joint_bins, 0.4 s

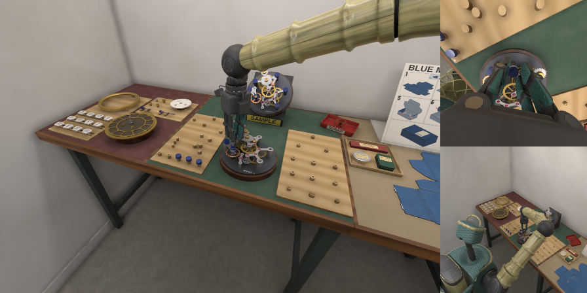R joints 133 14 54 98 -49 -68 23, 700 63 79, -1 -1 -100, 62 -78 1, 22. Torso joints 460. Base. Camera 136 15 454, 78 14 -61, 17 -99 0

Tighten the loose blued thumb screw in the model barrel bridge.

123 125 129 118 127 124 124 50 128 128 128 128
